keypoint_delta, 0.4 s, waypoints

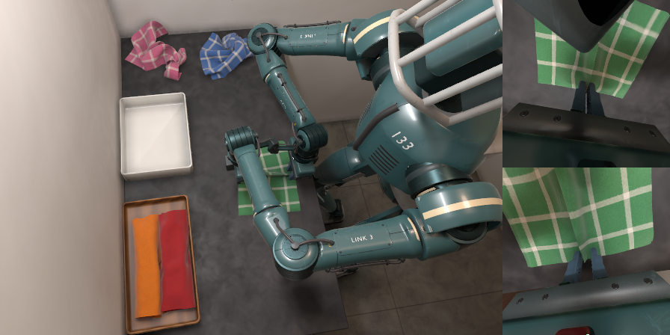R 183 1048 468, -10 99 -2, -18 0 98, 18. L 40 1009 441, 9 100 2, 17 1 -99, 5. Camera 1063, 5 91 42, 100 -6 0

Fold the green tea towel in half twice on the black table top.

R501503500498500511502500488 L500500500500500496499500504
